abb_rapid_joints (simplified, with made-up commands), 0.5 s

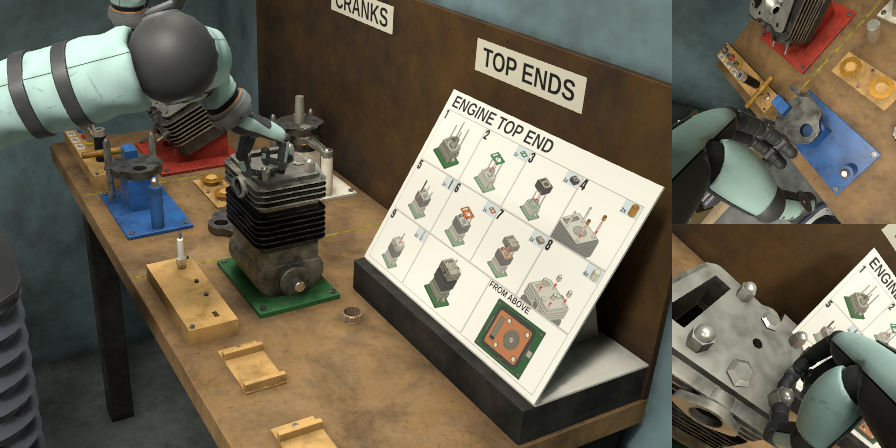R joints 107 53 -96 108 86 -82 119, 544 -108 991, 0 0 -100, 99 -14 0, 4, tips 11 27 90, 16 49 92, 6 38 53. L joints 119 73 -104 112 -107 104 -67, 455 230 1047, -1 -42 -91, 0 -91 42, 32, tips 13 -16 105, 20 -61 105, 5 -62 105. Torso joints 238. Base. Camera 96 -1165 1477, 42 79 -44, 89 -46 2
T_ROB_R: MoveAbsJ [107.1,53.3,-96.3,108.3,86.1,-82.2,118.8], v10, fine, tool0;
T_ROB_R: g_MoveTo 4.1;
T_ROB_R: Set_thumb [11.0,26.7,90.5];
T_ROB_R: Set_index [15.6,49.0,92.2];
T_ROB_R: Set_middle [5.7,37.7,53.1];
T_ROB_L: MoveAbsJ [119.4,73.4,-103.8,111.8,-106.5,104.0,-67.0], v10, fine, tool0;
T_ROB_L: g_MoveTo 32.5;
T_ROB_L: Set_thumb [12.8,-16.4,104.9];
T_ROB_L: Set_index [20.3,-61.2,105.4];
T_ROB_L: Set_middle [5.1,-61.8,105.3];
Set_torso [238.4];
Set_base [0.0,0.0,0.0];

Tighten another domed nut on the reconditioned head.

T_ROB_R: MoveAbsJ [107.1,53.2,-96.3,108.1,86.3,-82.3,118.7], v10, fine, tool0;
T_ROB_R: g_MoveTo 13.7;
T_ROB_R: Set_thumb [11.5,19.7,90.5];
T_ROB_R: Set_index [14.6,56.1,92.2];
T_ROB_R: Set_middle [5.7,37.3,54.9];
T_ROB_L: MoveAbsJ [119.4,73.4,-103.8,111.7,-106.5,104.0,-67.0], v10, fine, tool0;
T_ROB_L: g_MoveTo 32.6;
T_ROB_L: Set_thumb [12.4,-16.1,104.9];
T_ROB_L: Set_index [20.5,-61.4,105.8];
T_ROB_L: Set_middle [5.0,-62.1,105.2];
